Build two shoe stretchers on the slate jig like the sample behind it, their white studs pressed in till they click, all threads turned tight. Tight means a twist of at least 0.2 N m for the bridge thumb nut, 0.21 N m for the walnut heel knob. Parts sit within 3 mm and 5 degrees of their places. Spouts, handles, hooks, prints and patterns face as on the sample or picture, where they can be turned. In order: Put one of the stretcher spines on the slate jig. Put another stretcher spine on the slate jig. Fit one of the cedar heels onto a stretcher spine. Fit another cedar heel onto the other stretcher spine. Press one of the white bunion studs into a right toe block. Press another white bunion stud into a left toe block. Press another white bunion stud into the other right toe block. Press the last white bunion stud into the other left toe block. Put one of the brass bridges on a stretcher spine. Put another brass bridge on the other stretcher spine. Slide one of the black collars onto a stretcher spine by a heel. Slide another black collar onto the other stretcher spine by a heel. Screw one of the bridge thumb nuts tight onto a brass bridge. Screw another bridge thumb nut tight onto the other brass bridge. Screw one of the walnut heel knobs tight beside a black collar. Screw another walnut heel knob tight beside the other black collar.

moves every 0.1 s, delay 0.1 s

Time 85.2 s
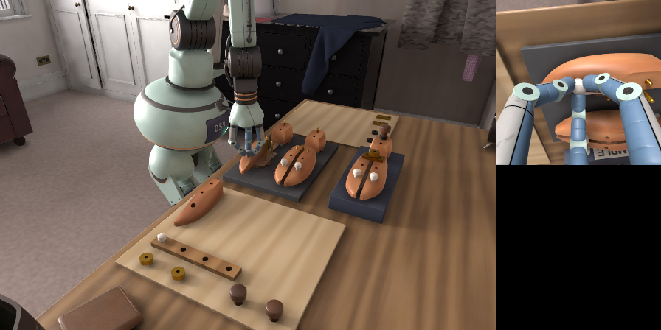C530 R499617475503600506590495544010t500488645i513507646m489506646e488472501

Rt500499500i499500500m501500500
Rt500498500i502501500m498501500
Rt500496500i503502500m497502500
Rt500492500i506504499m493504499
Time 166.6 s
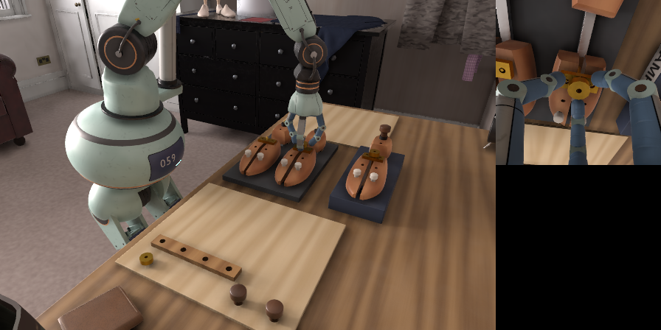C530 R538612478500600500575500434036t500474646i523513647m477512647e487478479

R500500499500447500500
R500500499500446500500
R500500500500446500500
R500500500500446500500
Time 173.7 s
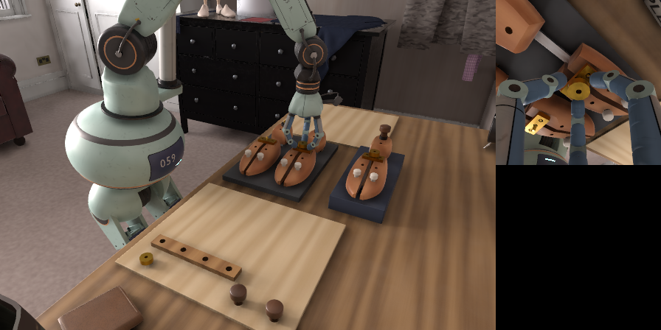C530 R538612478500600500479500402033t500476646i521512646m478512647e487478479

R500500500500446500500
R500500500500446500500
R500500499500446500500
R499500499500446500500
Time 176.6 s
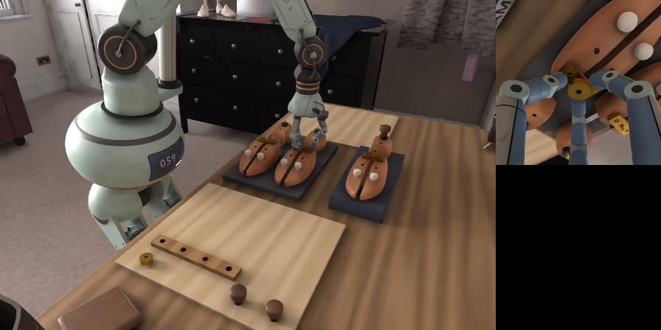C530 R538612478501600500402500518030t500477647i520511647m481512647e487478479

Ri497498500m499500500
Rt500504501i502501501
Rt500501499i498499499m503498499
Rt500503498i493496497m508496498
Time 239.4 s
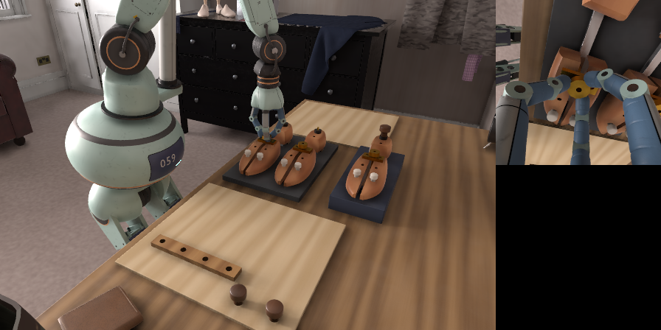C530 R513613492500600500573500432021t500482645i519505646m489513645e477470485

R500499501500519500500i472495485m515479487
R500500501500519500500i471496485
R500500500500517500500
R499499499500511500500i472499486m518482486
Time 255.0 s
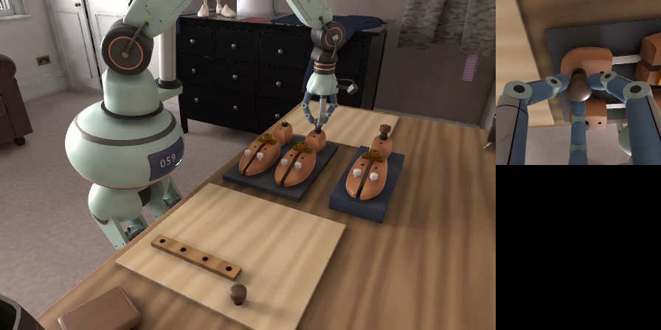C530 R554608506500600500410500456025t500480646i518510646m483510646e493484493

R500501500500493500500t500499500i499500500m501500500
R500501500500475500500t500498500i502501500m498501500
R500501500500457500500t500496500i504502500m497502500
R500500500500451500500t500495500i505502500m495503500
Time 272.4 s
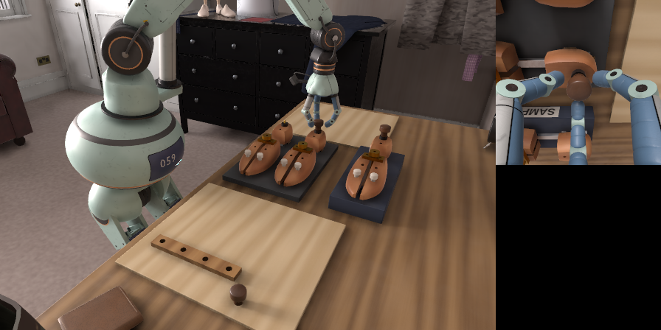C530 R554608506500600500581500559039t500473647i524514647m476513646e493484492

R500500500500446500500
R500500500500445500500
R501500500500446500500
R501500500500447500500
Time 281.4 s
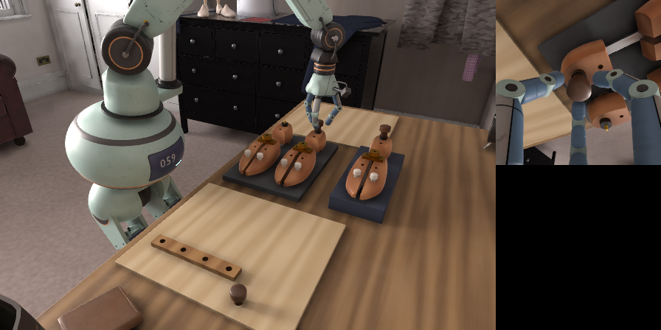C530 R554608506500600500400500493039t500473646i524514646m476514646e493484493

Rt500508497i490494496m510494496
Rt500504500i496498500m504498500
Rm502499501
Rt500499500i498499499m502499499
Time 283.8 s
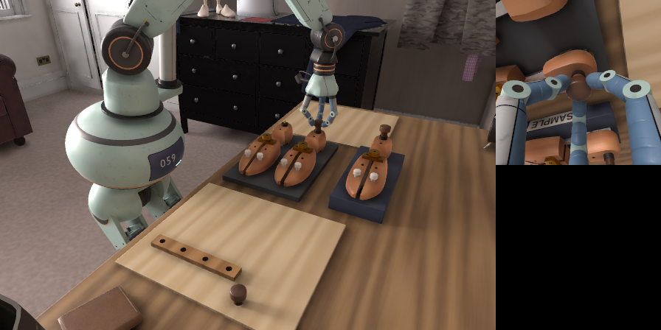C530 R554609506500600500600500509023t500481645i518508645m484511645e493484493

R499500500500554500500
R499500500500555500500i474493486m517484488
R499500500500550500500
R499500499500535500500i473499487m514479488
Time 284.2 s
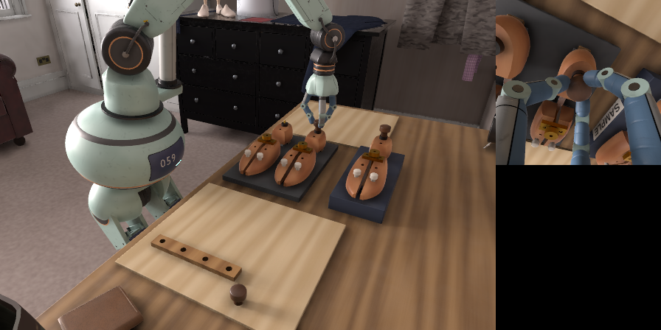C530 R554609506500600500576500435023t500481644i520504645m487515644e493484493

R499500499500519500500
R499500499500507500500i472501487m513477488
hold
Ri471503487m512476488
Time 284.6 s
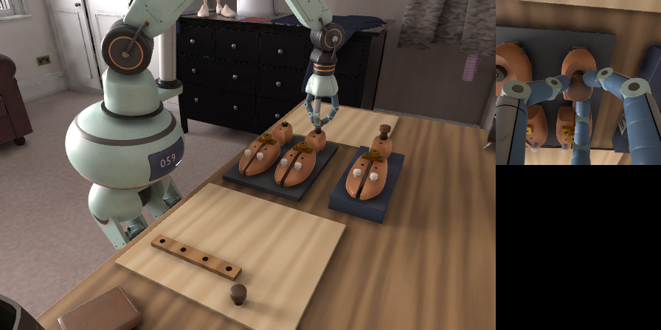C530 R554609506500600500557500418023t500481645i519504645m487514645e493484493

Rt501515493m512475488
Rt500511495i478500490m512482490
Rt500504499i493500498m504494498
R498500499t500499500i501500500m500501500
Rt500497500i503501500m497502500
Rt500495500i503503500m495502500
Rt500493501i504507501m491501501
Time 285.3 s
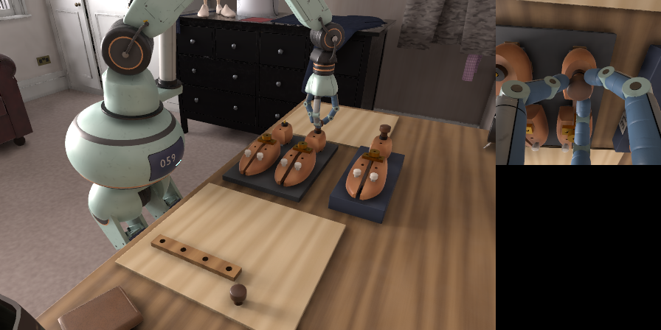C530 R553609506500600500557500417028t500479645i522504645m486516645e493484493

Ri505508501m492499501
Ri502508501m494498501
R500498500500499500500t500498501i500504501m496499501
R500490499500495500500
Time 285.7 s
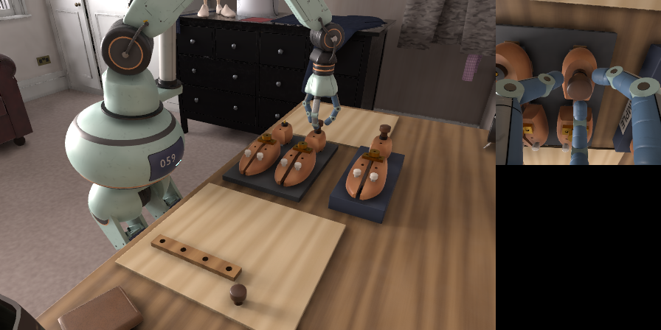C530 R553609506500600500557500418041t500472646i526512646m477515646e493484493

R498481496500491500500
R493479484500487500500i500501500m499500500
R489483471500484500500
R486493461500483500500
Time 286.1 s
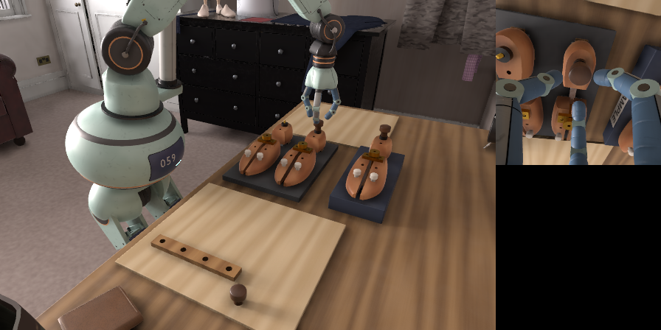C530 R552602503500600500567500426043t500471647i526514647m475515646e489480491

R484501457500482500500
R483505456500482500500
R483506456499483501500
R483506456499483501500
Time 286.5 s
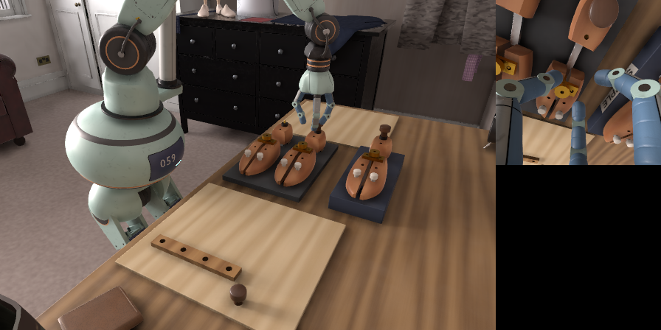C530 R545601485500600500584500446043t500471647i526515647m475515646e483475482

R483505455500482500500
R483505456500482500500
R483505456499482500500
R484505457499483500500
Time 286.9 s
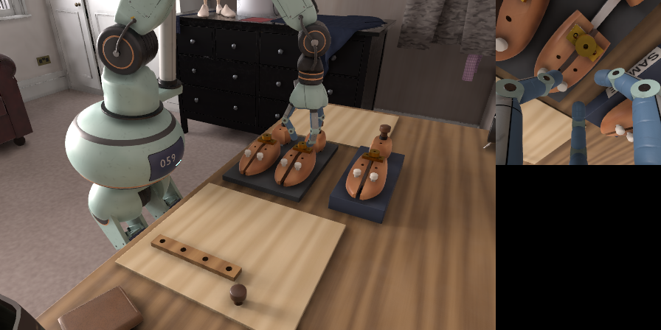C530 R536604465500600501596500471043t500471647i526515647m475515646e480474473

R483505456499483500500
R483505456499482500500
R483505456499482500500
R483505456500483501500
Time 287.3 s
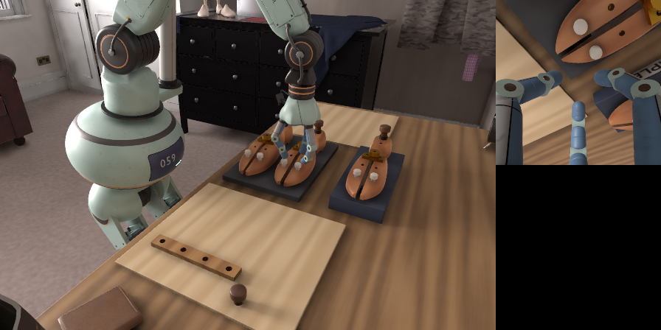C530 R529606445500600500600500497043t500471647i526515647m475515646e478474465

R483506456500482501500
R483506456499482500500
R484505456499483500500
R483505456499482500500
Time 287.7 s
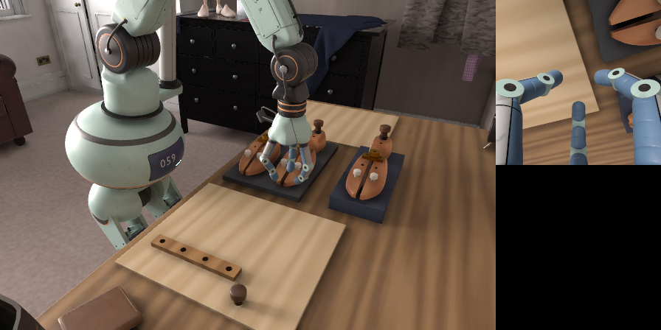C530 R521608426500600500597500524043t500471647i526515647m475515646e476476455

R483505456499482500500
R483505456499482500500
R483505456499483500500
R484505456499483500500
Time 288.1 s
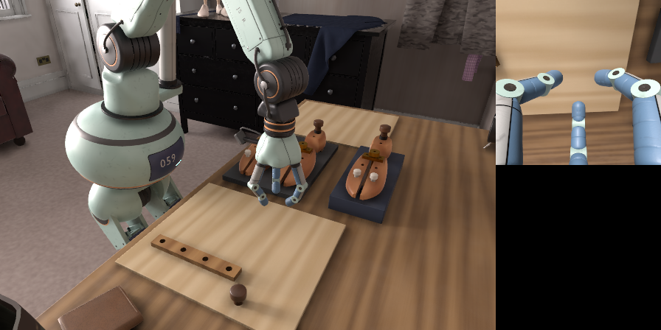C530 R512611407500600500587500549043t500471647i526515647m475515646e473480446

R484505457500482500500
R483505456500482500500
R483505456499483500500
R483505457499483500500
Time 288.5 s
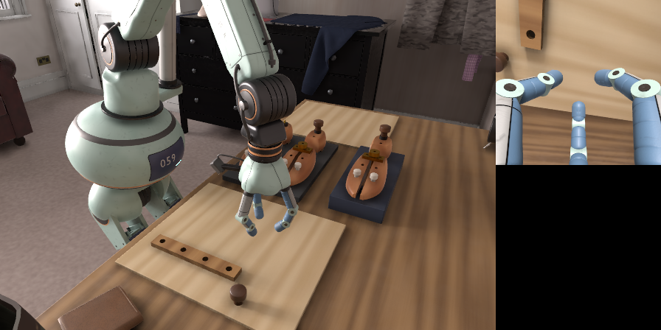C530 R505613387500600501571499571043t500471647i526515647m475515646e470485435

R484505458499482500500
R485505460499482500500
R487504465499483500500
R490503473499487500500
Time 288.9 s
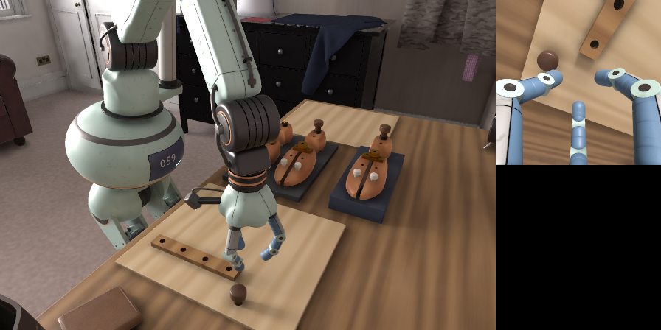C530 R497615368500600500549500587043t500471647i526515647m475515646e467493425

R492502480499492501500
R496501489500496501500
R499500497500499500500
hold
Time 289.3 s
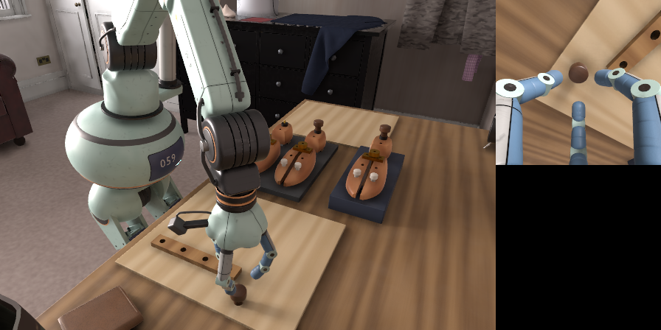C530 R493616359499600500536500593043t500471647i526515647m475515646e465497420

hold
R500506500
R500513500
R500518500
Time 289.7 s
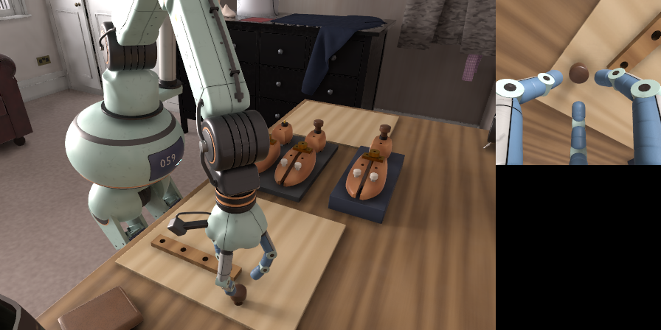C530 R493617359500600500536500593043t500471647i526515647m475515646e465498420

R500518500
R500516500
R500512500
R500506500
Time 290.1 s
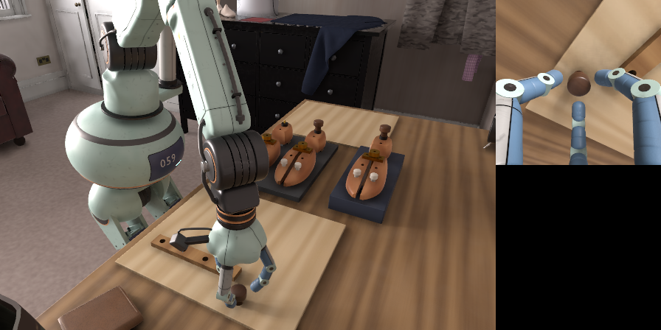C530 R493625359499600500537500593043t500471647i526515647m475515646e466502418

hold
hold
hold
Rt500506500i496497500m504498500
hold
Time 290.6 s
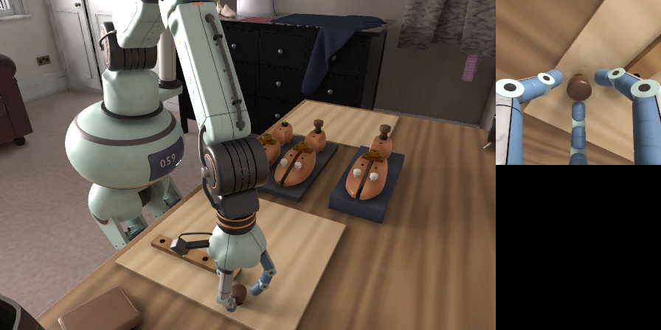C530 R493626359500600500537500593043t500471647i526515647m475515646e466503417

Rt500506500i495497500m504498500
Rt500506500i495498500m504497500
Rt500505500i495498500
Rt500506500i495497500m504497500
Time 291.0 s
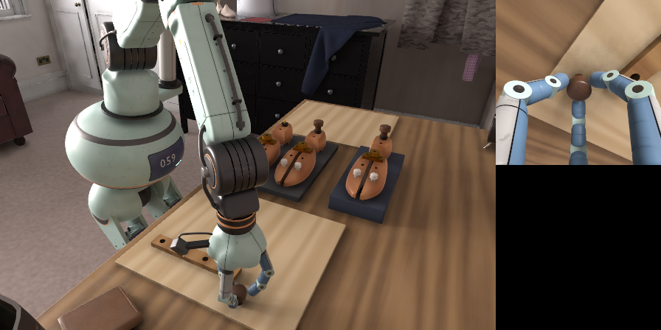C530 R493626359500600500537500593029t500480647i520512647m480512646e466503417

Rt500501500i499499500m504498500
Rt500503498i496497498m504498498
Rt500507496i491495495m507496496
Rm507495496
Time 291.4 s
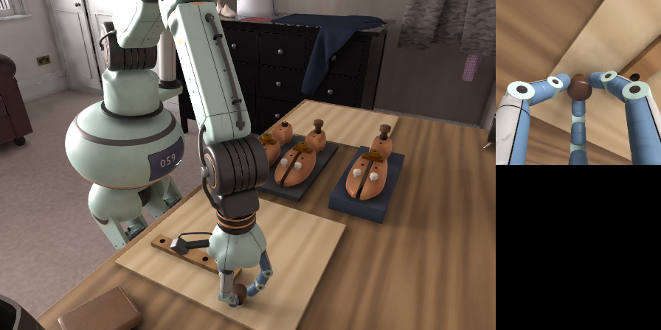C530 R493626359500600500537500593026t500481647i519511647m481511647e466503417

R500495501500497500500
R500485502500493500500m508496497
R502479512500489500500
R506480528500485500500
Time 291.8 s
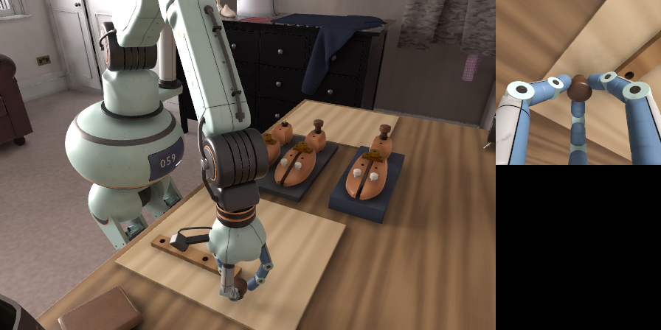C530 R493622360500600500530500595025t500482646i518511646m481511646e466501418

R509485542500483500500
R510490548500482500500
R510493549500482500500
R510494548501483500500
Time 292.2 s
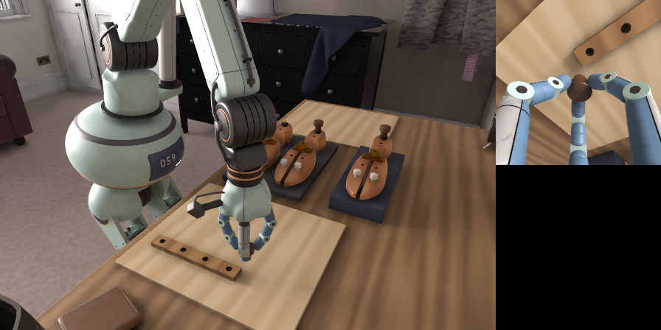C530 R497616379500600499504501600025t500482646i518511646m481511646e467489428

R510494548501483500500
R510495549501482500500
R510494549501482500500
R510494548500483500500
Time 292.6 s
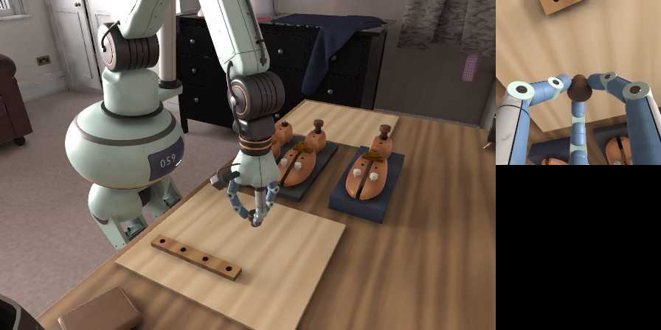C530 R502613400500600499477501597025t500482646i518511646m481511646e469481440

R510494548500483500500
R510494548501483500500
R510494548501482500500
R510494549501482500500
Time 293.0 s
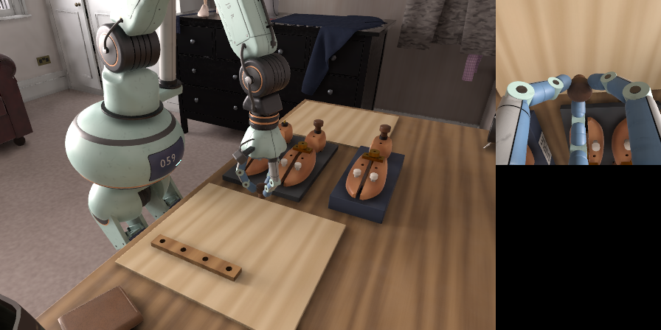C530 R507610422500600499452501588025t500482646i518511646m481511646e471475451

R510494549501483500500
R510495548501483500500
R510494548501483500500
R510494549501482500500
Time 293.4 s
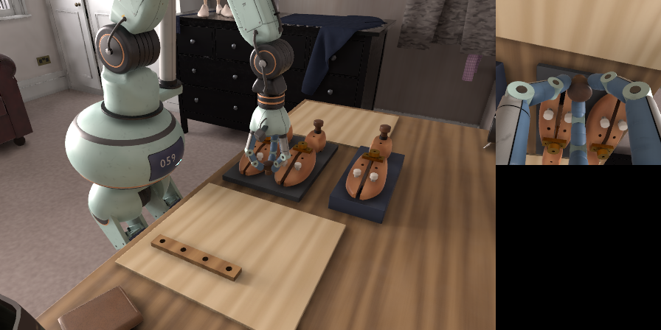C530 R512608443500600500430500572025t500482646i518511646m481511646e471471462

R510494549500482500500
R510494549500483500500
R511494548501483500500
R510494548501482500500
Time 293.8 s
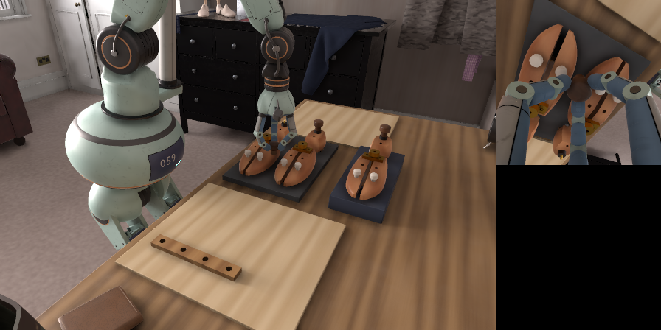C530 R517606462500600499415501553025t500482646i518511646m481511646e472468473

R510494549501482500500
R510494548501483500500
R510494548501483500500
R511494549501483500500t500506498i493495497m509496496
